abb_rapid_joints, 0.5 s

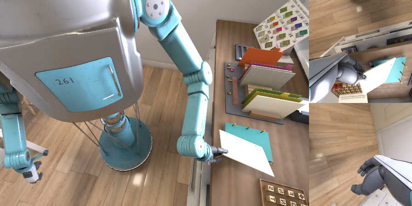R joints -23 18 7 80 2 -48 7, 145 -444 619, -51 -21 -84, 86 -24 -46, 40, tips 15 19 125, 21 74 125, 4 75 126. L joints 22 36 -40 96 -3 -96 -56, 426 420 867, 16 96 -21, -24 25 94, 0, tips 16 -41 124, 22 -54 125, 5 -54 125. Torso joints 381. Base. Camera 471 104 1464, -52 18 -84, 33 94 0
T_ROB_R: MoveAbsJ [-22.6,18.2,7.0,79.7,1.7,-47.8,6.8], vmax, fine, tool0;
T_ROB_R: g_MoveTo 40.0;
T_ROB_R: Set_thumb [14.9,19.4,124.6];
T_ROB_R: Set_index [21.1,74.2,125.3];
T_ROB_R: Set_middle [4.1,74.5,125.6];
T_ROB_L: MoveAbsJ [22.5,36.0,-40.0,95.9,-2.9,-96.2,-56.4], vmax, fine, tool0;
T_ROB_L: g_MoveTo 0.0;
T_ROB_L: Set_thumb [15.7,-41.4,124.3];
T_ROB_L: Set_index [21.6,-53.6,124.6];
T_ROB_L: Set_middle [5.0,-54.1,124.6];
Set_torso [380.6];
Set_base [0.0,0.0,0.0];

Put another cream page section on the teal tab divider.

T_ROB_R: g_MoveTo 40.5;
T_ROB_R: Set_thumb [14.9,18.8,124.9];
T_ROB_R: Set_index [21.1,73.9,126.0];
T_ROB_R: Set_middle [4.2,74.7,125.6];
T_ROB_L: MoveAbsJ [23.9,33.8,-43.4,83.9,-5.3,-93.9,-58.4], vmax, fine, tool0;
T_ROB_L: Set_thumb [19.1,-72.7,108.4];
T_ROB_L: Set_index [19.5,-36.0,116.3];
T_ROB_L: Set_middle [5.0,-44.1,119.5];
Set_base [-0.1,0.2,0.0];
